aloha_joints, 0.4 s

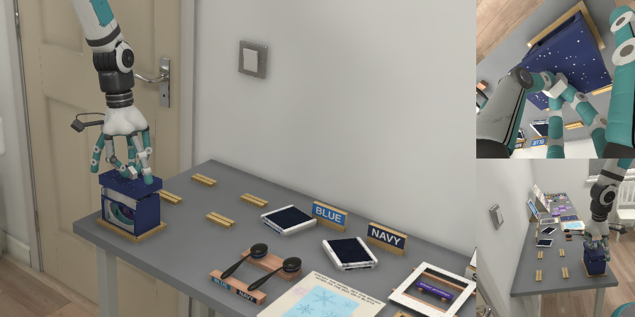R joints 0 28 131 -27 22 12, 454 -43 144, 3 -17 -98, 98 22 -1, 11, tips 0 -14 146, 89 -29 145, 7 10 147, -8 11 146, -90 -29 145. Torso joints 811. Camera -200 -1191 772, 59 70 -41, 78 -63 4
[0.002, 0.480, 2.279, -0.472, 0.387, 0.217, 0.07, 0.000, -0.014, 0.146, 0.089, -0.029, 0.145, 0.007, 0.010, 0.147, -0.008, 0.011, 0.146, -0.090, -0.029, 0.145, 0.811]

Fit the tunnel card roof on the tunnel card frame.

[0.007, 0.510, 2.279, -0.480, 0.346, 0.235, 0.00, 0.000, -0.001, 0.139, 0.090, -0.029, 0.144, 0.003, -0.001, 0.141, -0.004, 0.001, 0.141, -0.089, -0.029, 0.145, 0.811]
